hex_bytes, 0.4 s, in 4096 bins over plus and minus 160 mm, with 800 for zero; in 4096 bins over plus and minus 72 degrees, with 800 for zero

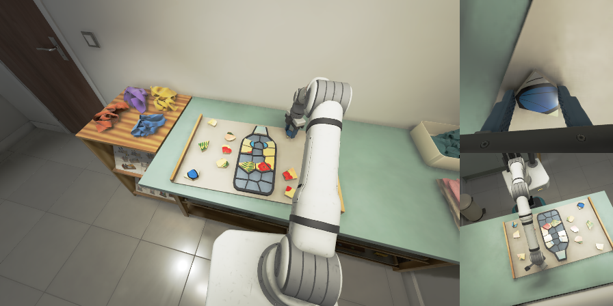R 331 711 707, 0 100 0, 29 0 -96, 54. Base. Camera 739, 0 79 62, 100 0 0

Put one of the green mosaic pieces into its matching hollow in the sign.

8017FE7CF800800800AEC800800800
